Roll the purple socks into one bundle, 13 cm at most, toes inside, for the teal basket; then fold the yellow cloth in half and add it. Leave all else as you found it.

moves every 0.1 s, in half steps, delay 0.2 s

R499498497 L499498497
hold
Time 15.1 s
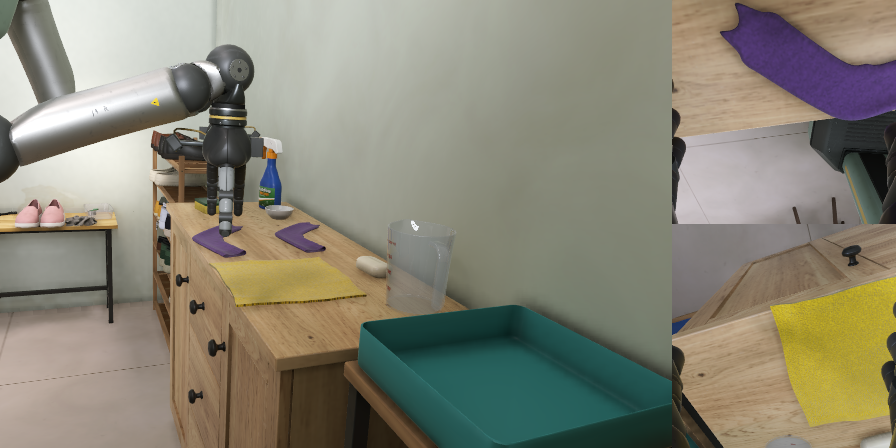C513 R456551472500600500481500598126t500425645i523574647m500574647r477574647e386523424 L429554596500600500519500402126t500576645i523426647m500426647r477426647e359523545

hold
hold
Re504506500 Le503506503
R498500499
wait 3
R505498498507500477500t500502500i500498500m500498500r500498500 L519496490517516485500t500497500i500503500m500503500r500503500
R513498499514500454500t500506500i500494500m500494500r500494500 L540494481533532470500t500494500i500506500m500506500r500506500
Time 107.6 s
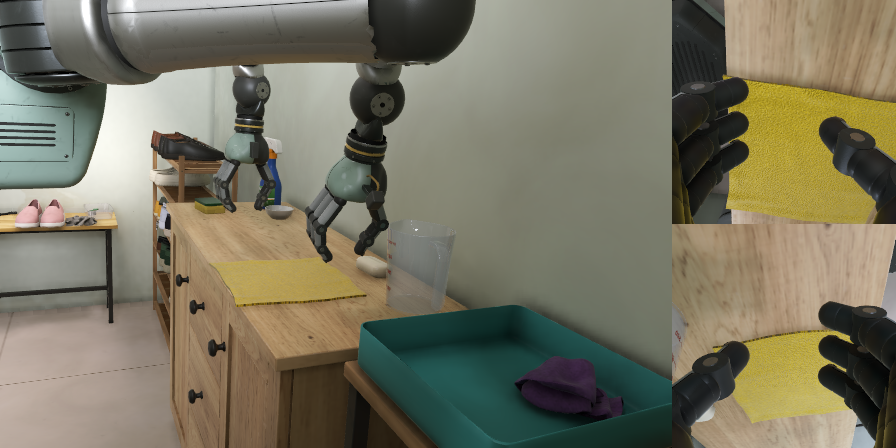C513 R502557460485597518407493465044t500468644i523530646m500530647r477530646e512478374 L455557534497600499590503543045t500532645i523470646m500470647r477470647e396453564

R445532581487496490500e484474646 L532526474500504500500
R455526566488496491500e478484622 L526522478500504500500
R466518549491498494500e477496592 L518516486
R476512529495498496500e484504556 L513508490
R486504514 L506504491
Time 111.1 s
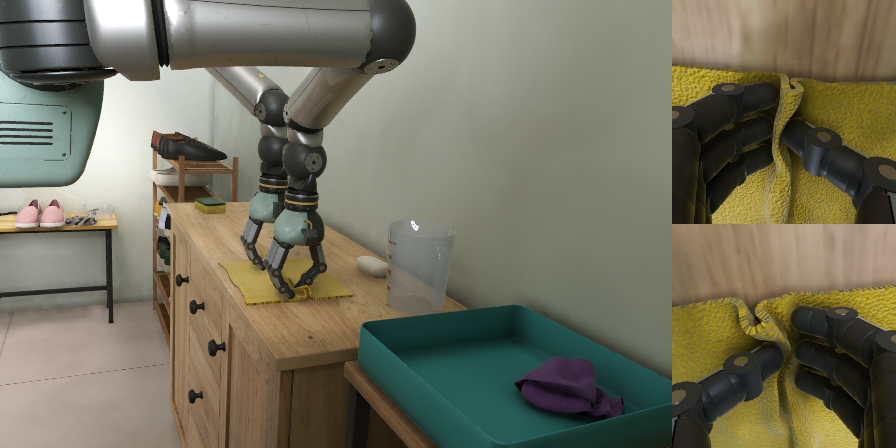C513 R484585487496600499407496464006t500491640i523513644m500514644r477513644e508479427 L468584526496600499593504535004t500508641i523489644m500486645r477489644e417470557

Ri500497500r500497500 L501506496i500503500
hold
Lt500493498i500502500r500503500
Li500502500m500508499
Rt500505498 Lt500493497m500508498
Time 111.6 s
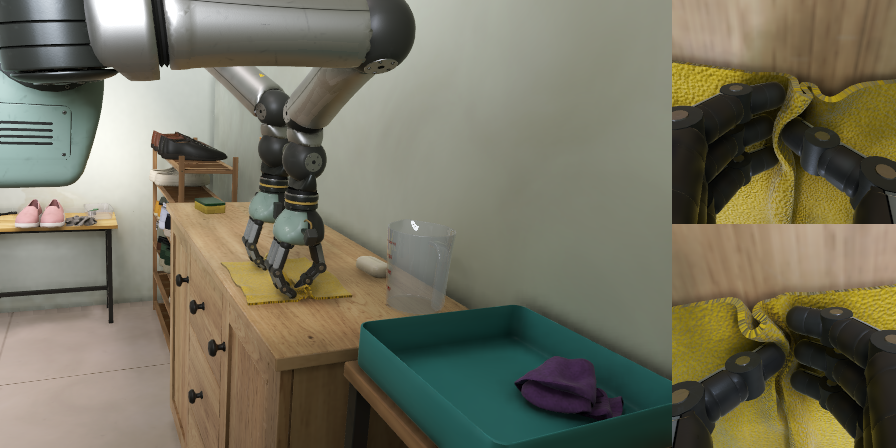C513 R484585488496600499407496464005t500492640i523510644m500514644r477510644e508479427 L468584526496600499593504535003t500507642i523492644m500487646r477492645e418470556

Lt500492497i500503499m500509498r500503499
Ri500498500 Lr500504499
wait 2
Li500502500
R500510500t500505499m500494500
R500500500t500502500i500500501m500495500r500500501 L499496497t500495498i500501501m500508499r500501500
R500486500t500501500i500501501m500496500r500501501 L499482497t500496499i500500501m500507499
R499462502t500501500m500496500 L499458497t500497499r500500501
R496434500t500500501i500500501r500500501e497456492 L499432497
R494416498500500500500 L498416495t500497499
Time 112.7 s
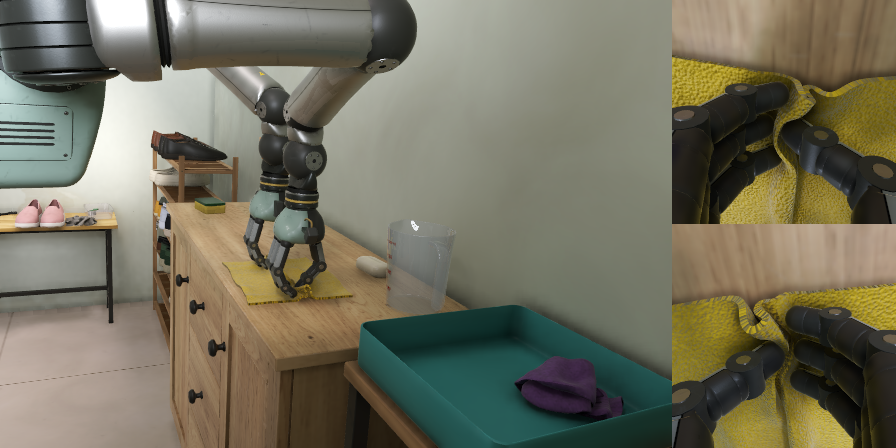C513 R484583488496600498407496464005t500491641i523511644m500514645r477510644e508477427 L469582526496600499593505535003t500508643i523493645m500487647r477493645e416467557

R497408497 L496408494
R506404491500496500500i500499500e489426479 L503404486500496500500e485446488
R514408480500492500500r500499500e486420469 L508410473500490500500t500497499e493448480
R530414462500484500500m500497500e492436450 L515416450500484500500e507456471
R545424445500476500500e494444433 L522422427501478498500i500499500m500506498
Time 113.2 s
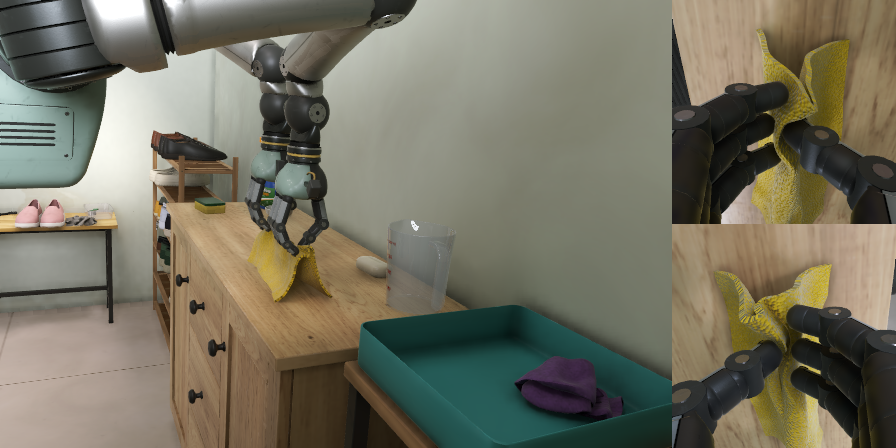C513 R485560487497600499407497462005t500490643i523511645m500512646r477510645e506458420 L469558524497600499593503538003t500508643i523493645m500487647r477493646e411453555

R559434433501472498500e489440425 L529434410503472499500
R565446427501470498500t500502500i500499500e490454421 L532448401502468501500
R568460424499466497500e495476421 L534462395501466498500
R573474419499464497500m500498499e496490421 L533474393501464498500e549486425
R568486424499466497500i500499500m500498499r500499500e498498428 L531486398501466498500e546484421
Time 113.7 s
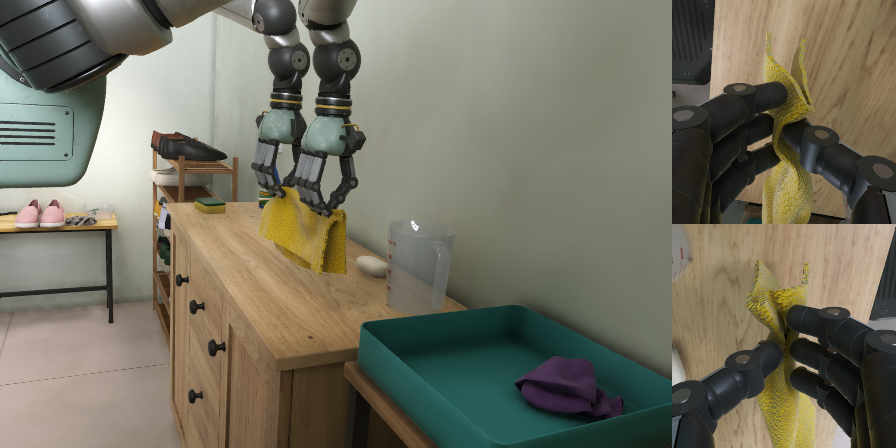C513 R500542471498600500419498441002t500491643i523510645m500510646r477510645e504445398 L477540502498600500580502560003t500508643i523493645m500487647r477493646e421446541

R562492430500468496500t500496502i500503501m500502501r500503501e498502439 L528492406501470498500e543498429
R546496449499476497500t500499502i500499501m500499501r500499501e497504458 L521496431501476498500e533508448
R526496472501486498500t500501502i500498501m500498501r500498501 L512498459499486497500e521508469
R509498488499494497500t500503501m500496501 L502498484498494499500
Rt500504500i500496500m500495500r500496500 L497498497498498499500
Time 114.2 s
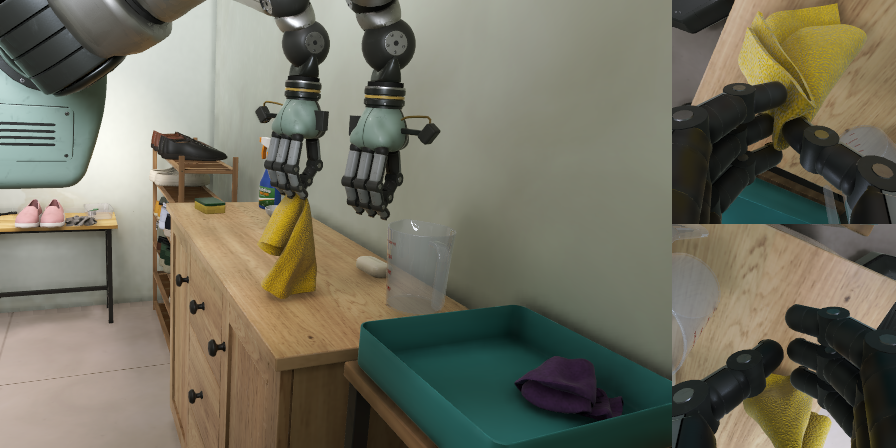C513 R516539454500600500438500422003t500490644i523511646m500510646r477511646e504445384 L485537479499600501562500578003t500508643i523492645m500487647r477493646e430444525

Ri500495500r500495500
R497498501500500500500t500504499i500499500m500498499r500498500 L497500501
Ri500499499m500497498
Rt500504498r500500499
Ri500499500m500496499
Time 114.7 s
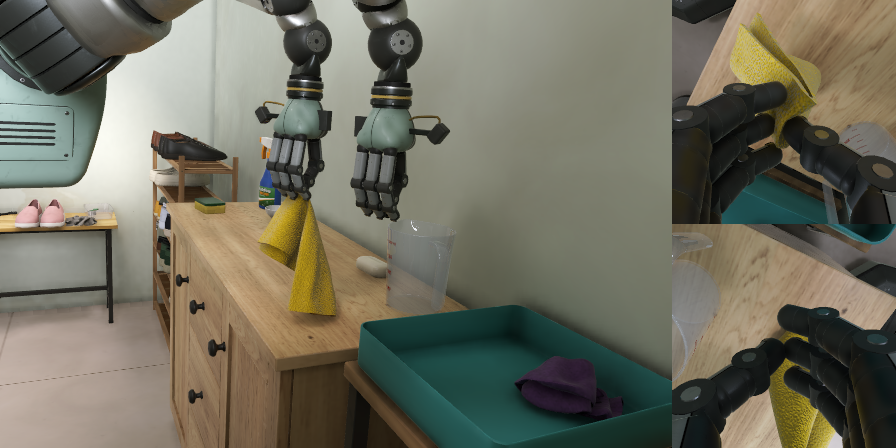C513 R518539453500600500440500420000t500493645i523506646m500507647r477505647e503445382 L485537477500600500560500580003t500508643i523492645m500487647r477493646e431444524

hold
hold
Rt500503499
hold
hold
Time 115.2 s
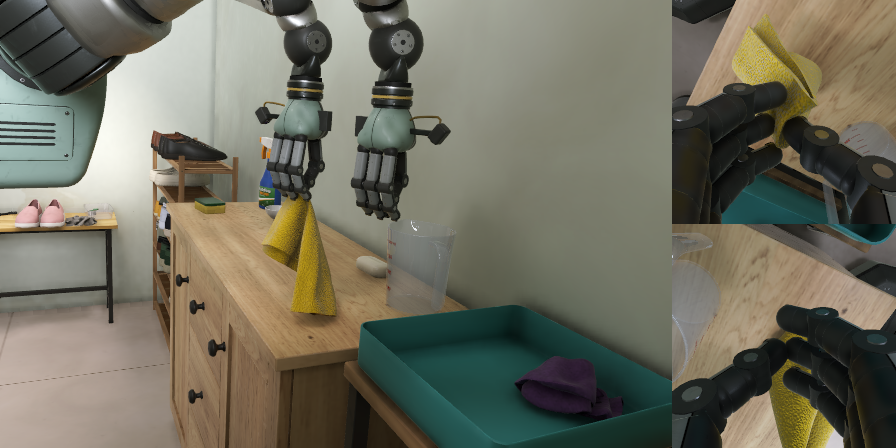C513 R518539453500600500440500420000t500493645i523505646m500508648r477505646e503445382 L486537477500600500560500580003t500508643i523492645m500487647r477493646e431444524

hold
hold
hold
hold
hold
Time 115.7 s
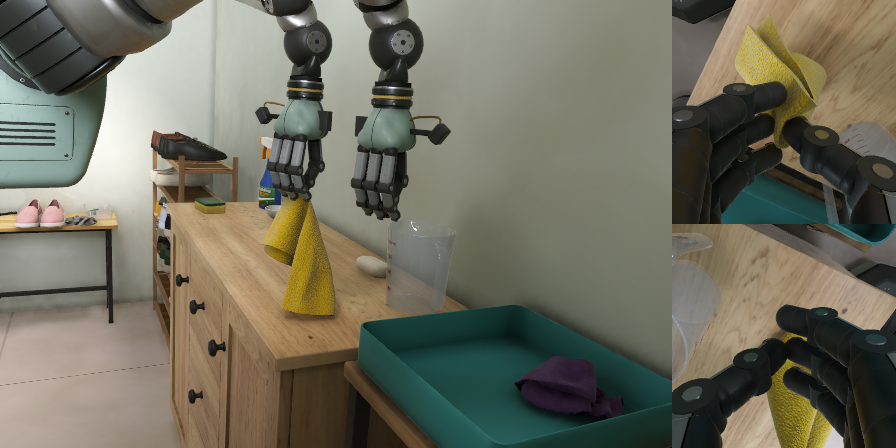C513 R518539453500600500440500420000t500493645i523505646m500507648r477505646e503445382 L486537477500600500560500580003t500508643i523492645m500487647r477493646e431444524

hold
hold
hold
hold
hold
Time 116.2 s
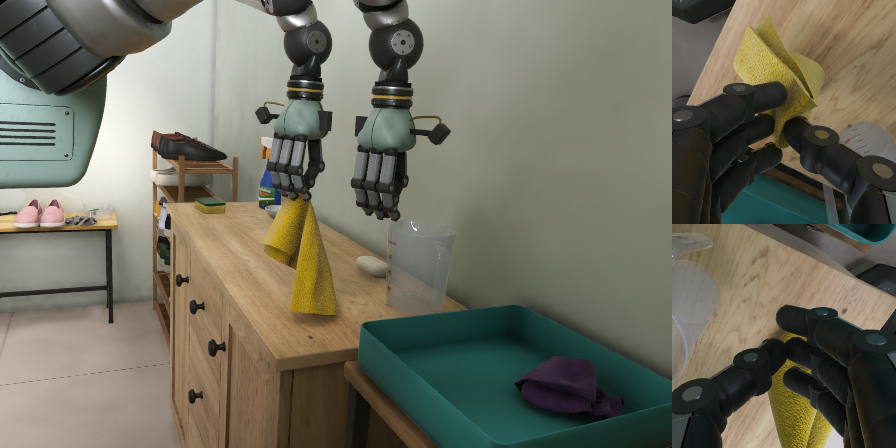C513 R518539453500600500440500420000t500493645i523505646m500507648r477505646e503445382 L486537477500600500560500580003t500508643i523492645m500487647r477493646e431444524

Rm500497499
hold
hold
hold
hold
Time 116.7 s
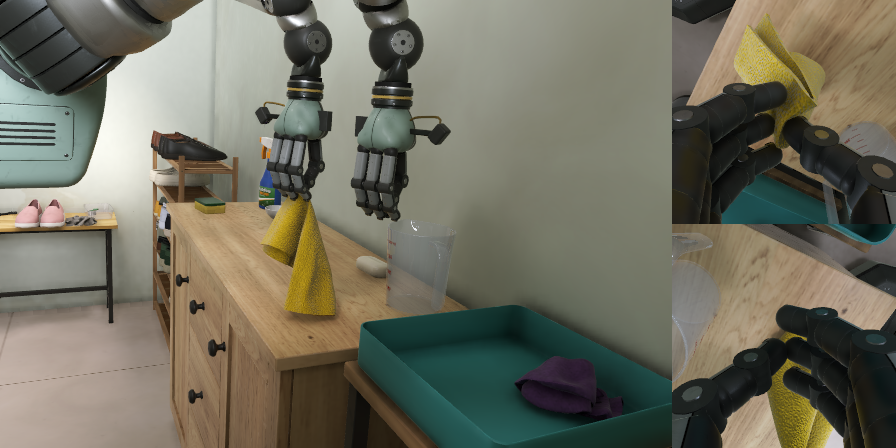C513 R518539453500600500440500420000t500493645i523505646m500508648r477505646e503445382 L486537477500600500560500580003t500508643i523492645m500487647r477493646e431444524

hold
hold
hold
hold
hold
Rt500502499
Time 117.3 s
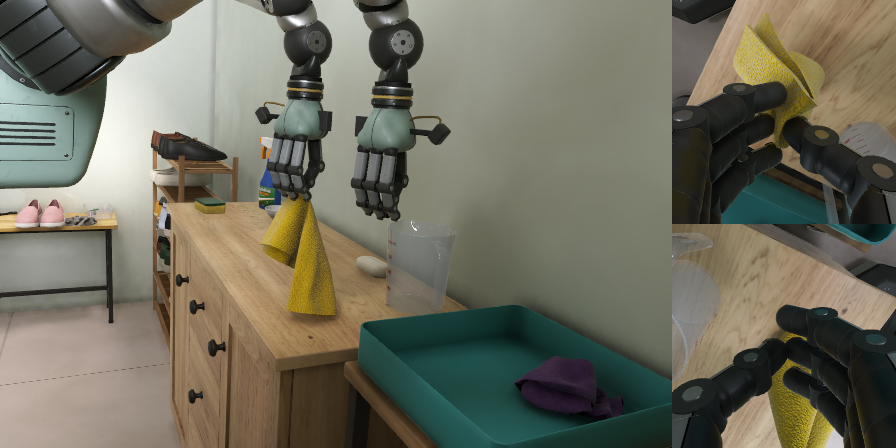C513 R518539453500600500440500420000t500493645i523505646m500508648r477505646e503445382 L486537477500600500560500580003t500508643i523492645m500487647r477493646e431444524

hold
hold
R489502496502506501500t500499499i500503500m500500499r500503501
R480508490502514501500t500485501i500516501m500513500r500516502
R472512483504522501500t500476501i500529501m500523500r500526502
R468516479506528502500t500472501m500527500r500530501
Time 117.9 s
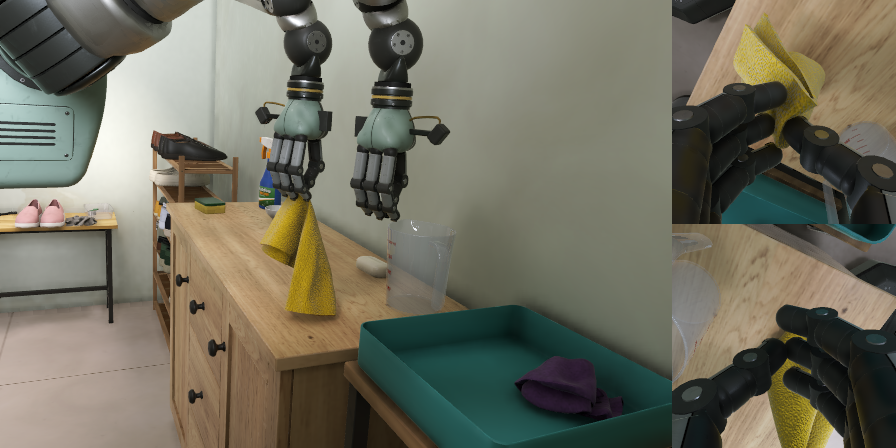C513 R516540452500600501437500422000t500492645i523506646m500508647r477506646e504446380 L486537477500600500560500580003t500508643i523492645m500487647r477493646e431444524

R466518478506530502500t500474499i500523499r500522499
R463518479505530504500t500483499m500515499r500514499
R463518479505530504500m500508499
R464518477506530502500
R464518477506530502500
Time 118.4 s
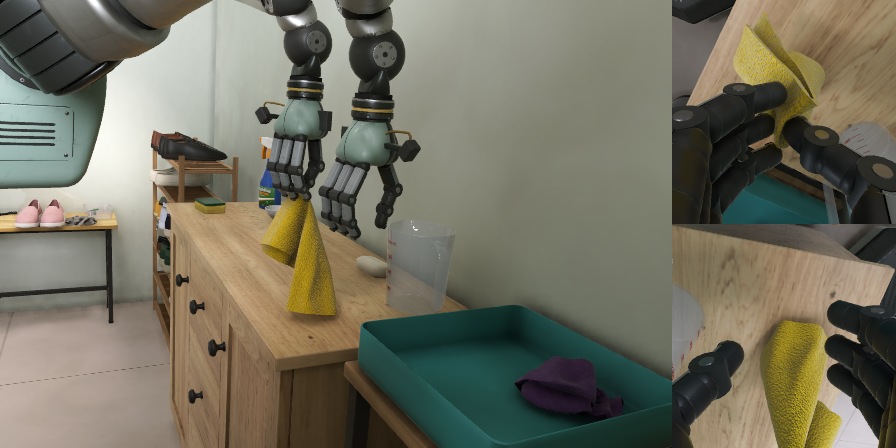C513 R509544447499600505421502439056t500462645i523537647m500536647r477537647e504451373 L486537477500600500560500580003t500508643i523492645m500487647r477493646e431444524

R463518479505530504500e495516468
R463518479505530504500
R463518479505530504500
R464518477505530504500
R464518477506530502500
